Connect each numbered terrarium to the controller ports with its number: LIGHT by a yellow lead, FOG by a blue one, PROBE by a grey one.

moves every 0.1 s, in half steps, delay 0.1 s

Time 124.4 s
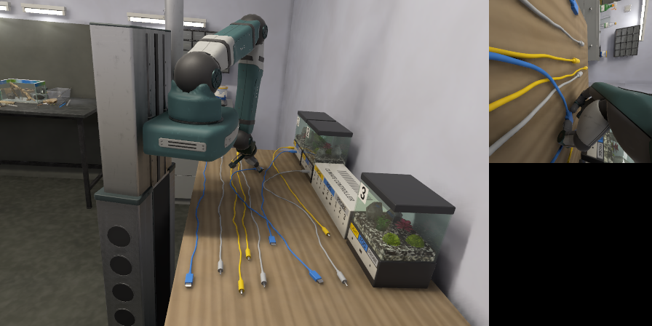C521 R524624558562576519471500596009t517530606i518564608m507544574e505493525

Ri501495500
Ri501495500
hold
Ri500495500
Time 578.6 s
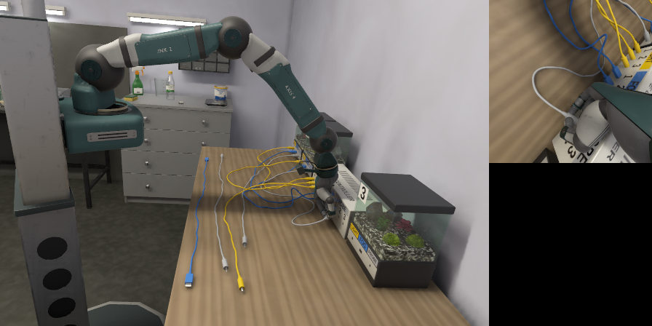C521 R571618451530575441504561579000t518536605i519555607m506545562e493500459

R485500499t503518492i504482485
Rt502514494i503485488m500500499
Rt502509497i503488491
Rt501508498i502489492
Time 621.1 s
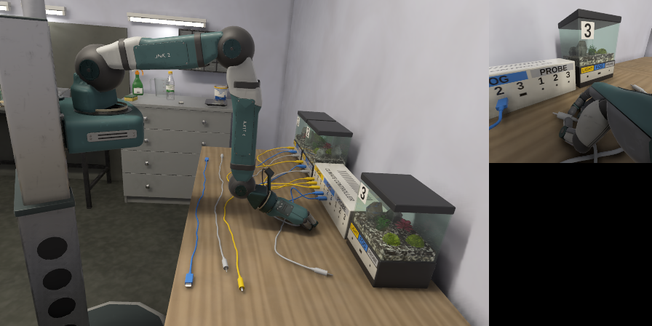C521 R556625456556569545569490428000t519535606i519556608m507543569e494506452

Rt501516491i503484490m500500497
R500500500t501516490i503484489m500500497
R500494500t501517490m500500497
R500484500m500500497
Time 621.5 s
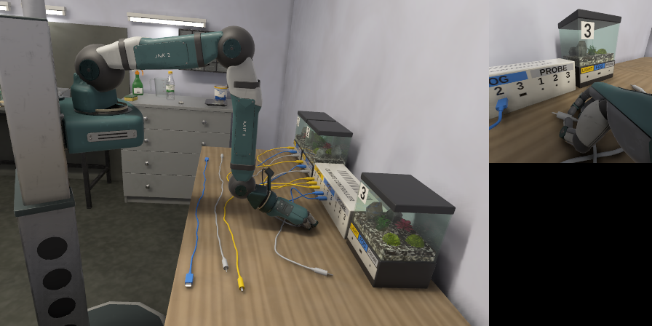C521 R556625456556569545569490428000t518535606i519556608m507543566e494506452

R502474502507504505500t501512493i503487492
R505466503514508511500t501511494i502489493m500501498
R509464506526514519500
R512466510534520526500m500502499
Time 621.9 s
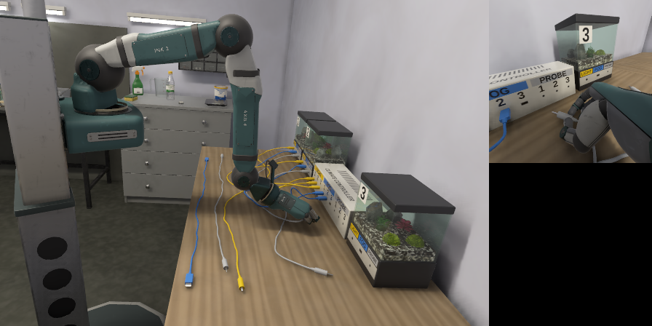C521 R557619456554569548567500425000t518535606i518556608m507544563e493500452

R512472512539526531500t501512493i503487492
R515478513539530535500t501515491i503485490
R519490513538534538500t502517489i504483488
R521500514534536538500t502519488i504481486
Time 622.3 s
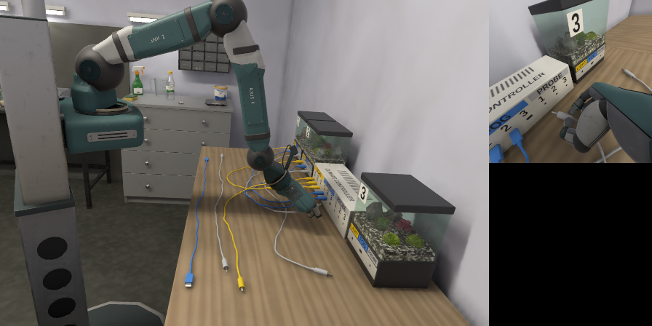C521 R559613460549566557546536419001t518535606i519556608m507545562e489489454

R521510512529536537500t503521486i505479484
R519514513525534534500t503523484i505478482
R514516510517526525500
R509512504509518517500
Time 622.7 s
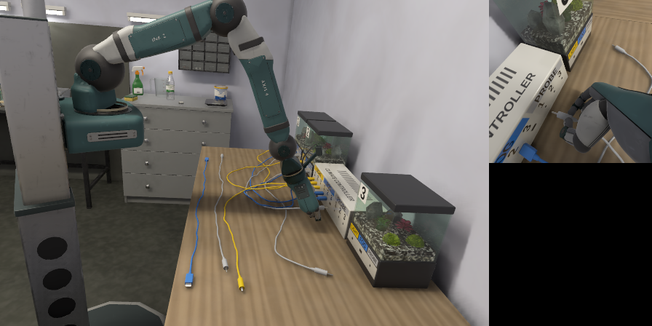C521 R564616463547566558513560421001t518535606i519556608m507545562e488488456

R504508501t503522485i505479483
R500502500501502504500t502518489i504482487m500500499
R500500500t502514492i503485490
R500500500500500500500t501510494i502488493
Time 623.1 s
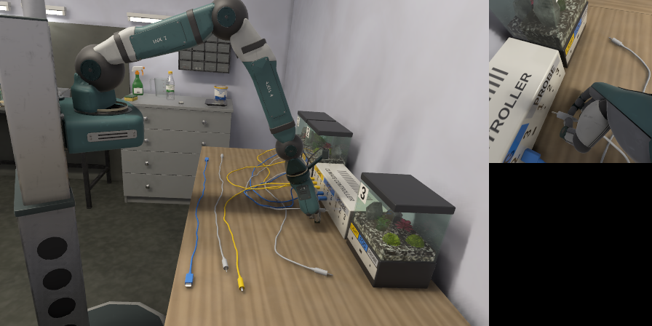C521 R564617463547567557504563423001t518535606i518556608m507545562e489490457

hold
Ri501488492m500500501
hold
hold
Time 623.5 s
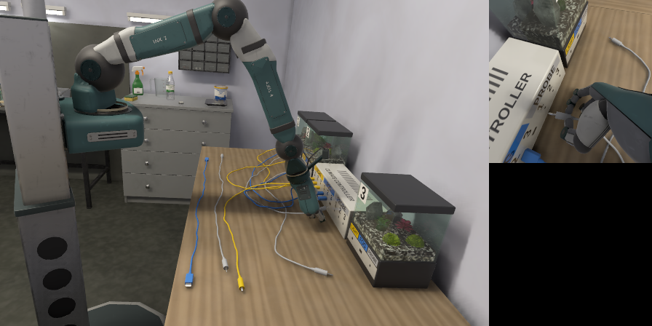C521 R564617463547567557505563423001t517535606i523556609m507545562e489490457

hold
hold
R498498500503504504500t504511495
R498498500503508507500
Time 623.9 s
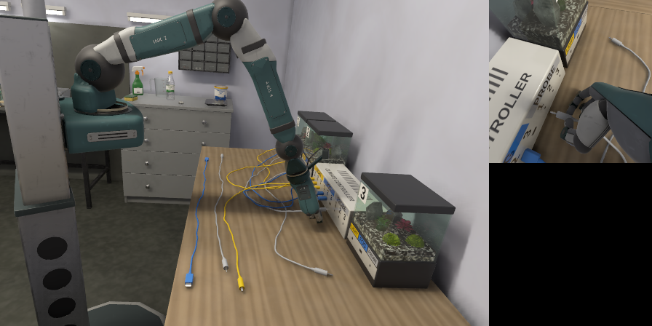C521 R564617463547567557504563423001t517535606i521556609m507545562e489490457

R500496502507516515500
R500498502508522521500
R502500502508518519500
R502502502505514513500
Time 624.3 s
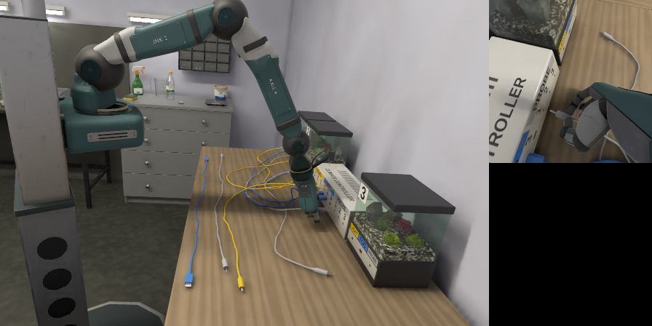C521 R564617463546570555487567426001t518535606i521556609m507545562e489490458

hold
R500500500500502502500
hold
hold
R502504502496488489500
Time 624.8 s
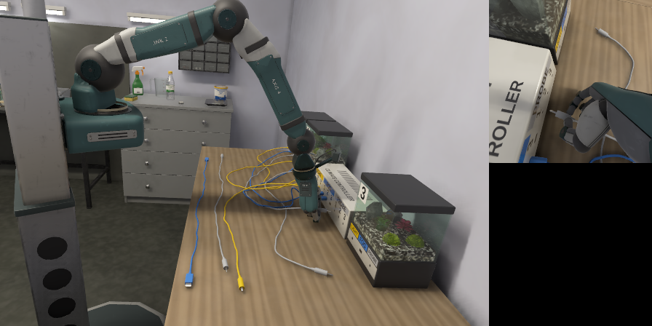C521 R564617463545571554481567428001t518535607i521556609m507545562e490491458

R506506501492478479500
R508504500495482485500
R508502500
R508500500
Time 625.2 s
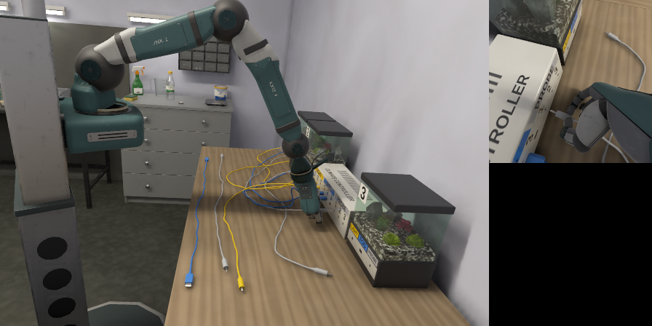C521 R565618464546569556495565425001t518535607i521556609m507545562e490491458

R508500500500500500500
R508498500
R510498500
R510500500t504511494
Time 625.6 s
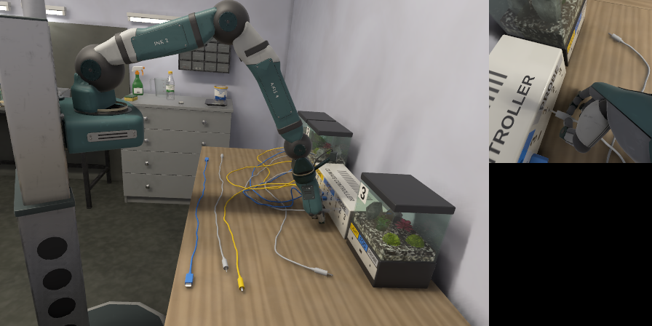C521 R567618464546569557496565424001t518535607i521556609m507545562e490492458

R506500501
hold
Rt503514492i500486490
Rt503516490i501484488
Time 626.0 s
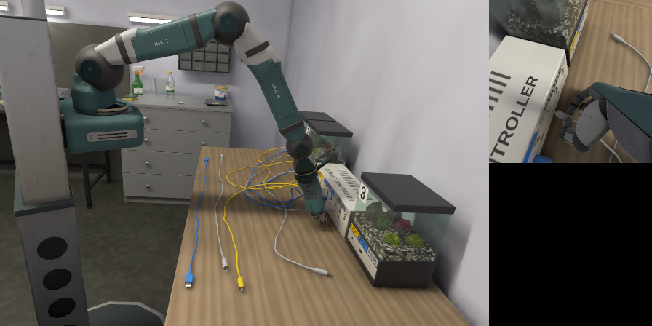C521 R568618464546569557496565424001t519535607i521556609m507545562e490493458

Rt504519489i502482486
Rt504522486i503479484
R502500498t504522486i504480484
R502498498
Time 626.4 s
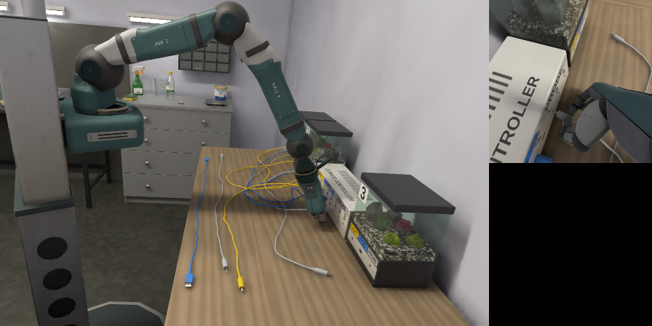C521 R569618464546568557496565424002t520534607i519556608m507545562e490493458

R506496497t503524483i505479483
R507496497
R510496498
R514496499
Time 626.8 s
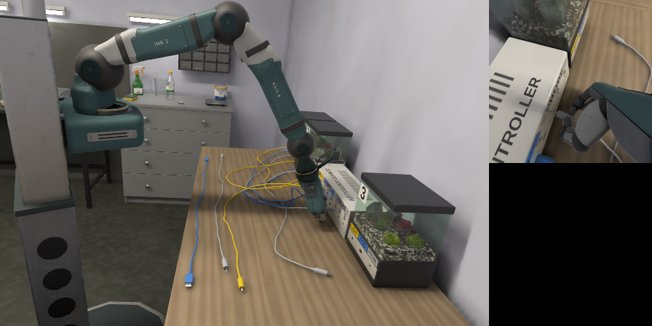C521 R569617464546569557496565424001t520534607i519555608m507545562e490493458

R516498501
R516496501
R518496501
R520496500
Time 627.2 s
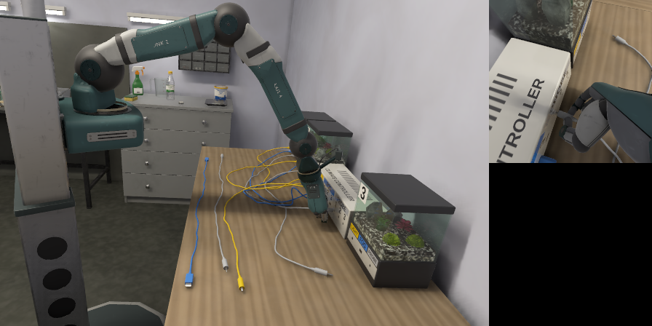C521 R571617464545569557496565424000t519535606i519556609m507545562e491494458

R520496500
hold
R508496500
R502494500
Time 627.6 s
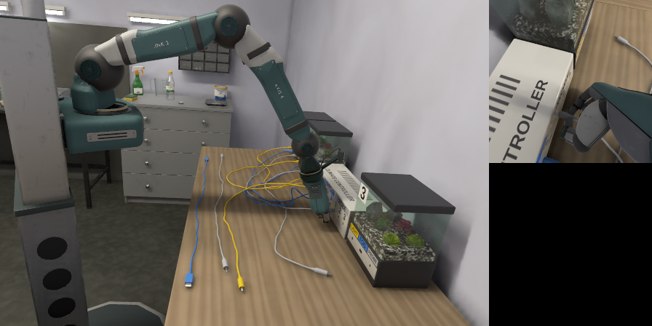C521 R572617464545569557495565424000t518536606i518556609m507545562e491495458

R500494500
hold
hold
R508496500t504522485i506478481
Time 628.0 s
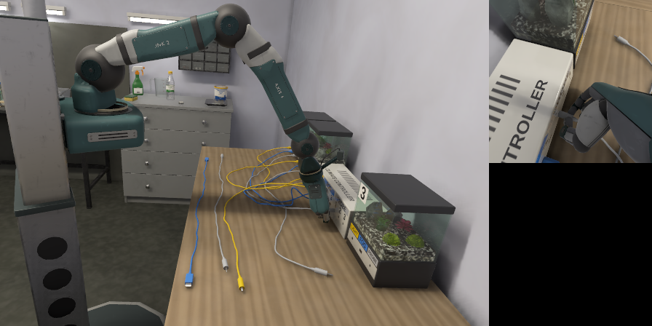C521 R572617464546569557496565424000t519536606i518556609m507545562e491494458

R515496501
R516496501
R518496501
R518494501
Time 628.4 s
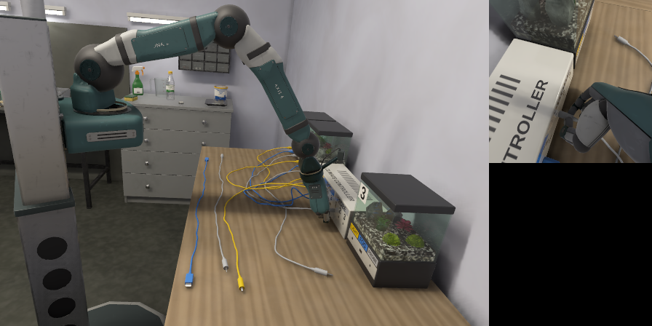C521 R572617464545569557495565424000t518536606i518556609m507545562e491495458

Rt503522485
R510494500
R504494499
R502494500
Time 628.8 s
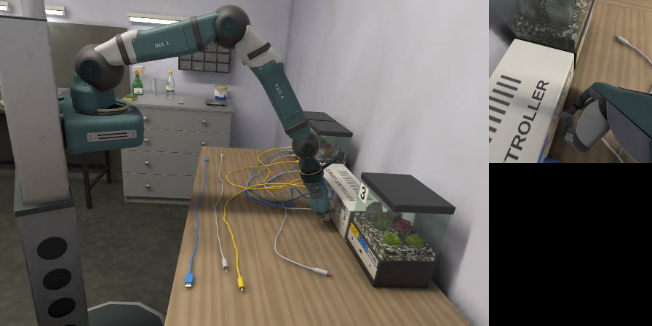C521 R572617464546569557495565424000t518536606i518556609m507545562e491495458

hold
hold
R500498500t502512493i503487492
Rt500499500i500499500
R498498500t500498500i500502500
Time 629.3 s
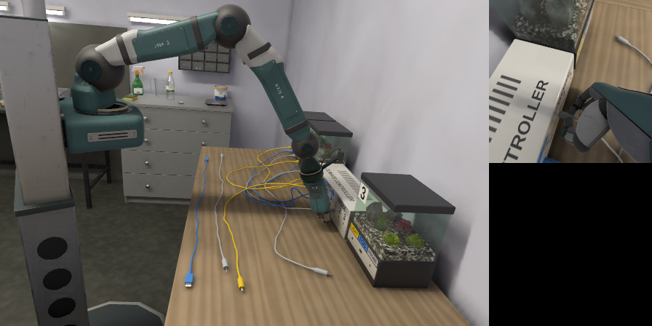C521 R572617464546568557496565424000t518536606i518556609m507545562e491494458

Rt500496500i500504500
R498498500t500490500i499511499m500499503
R496496501t499489500i498517498m500498507
R492492500t499491500i498514498m500498508
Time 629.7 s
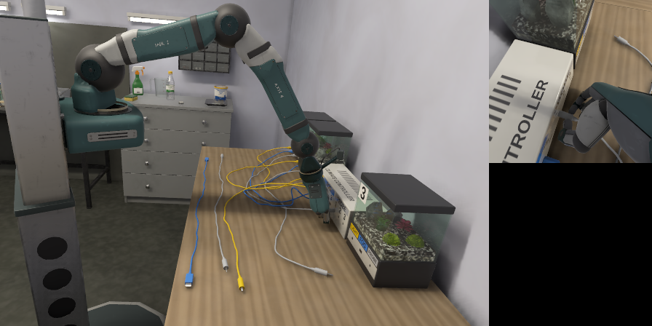C521 R572617464546568557496565424010t518529606i518564609m507545564e491494458

R487488498i499505499m500499507
R477476498i500499500m499500505
R468464492500500498500m499500504
R462460471496496491500
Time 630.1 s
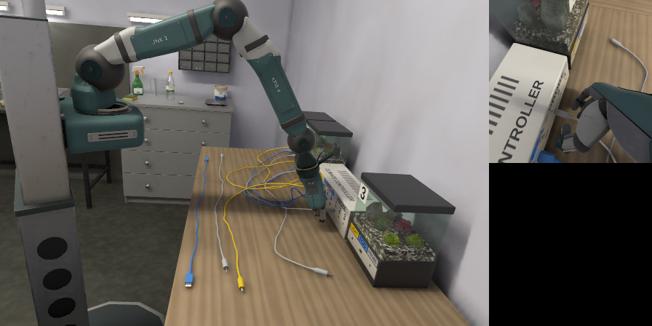C521 R568613464546568557496565424020t517523606i517572607m506543572e489490458

R459466447491490483500
R462480416483484475500
R467492390474480468500
R473498379465480464500
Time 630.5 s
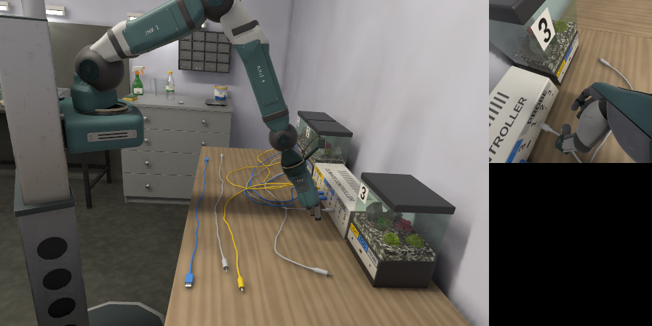C521 R560607450551566554512557419020t517522606i517572607m506543574e484480452

R478502374459480465500
R480508374455484468500
R479518378452488471500
R473532389453490476500
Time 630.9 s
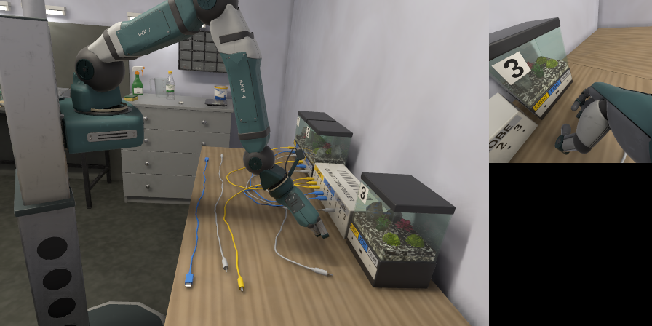C521 R556607423561567541534525409020t517523606i517572607m506543574e483483438

R469542404456494482500
R474538430467498486500
R483526454478500492500
R491514475489500496500
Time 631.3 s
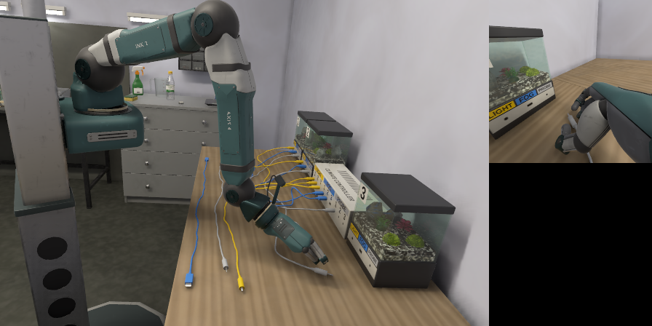C521 R551615405568569525540494408020t517523606i517572607m506543574e485496426

hold
R497502496
R500500498500500500500
R500500500
hold
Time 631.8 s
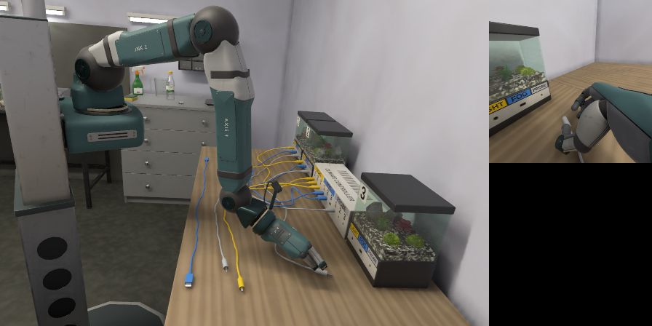C521 R550616403569569523539491409020t517523606i517572607m506543574e485499424

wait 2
R509508496
R521514494
R523520494
R517522495
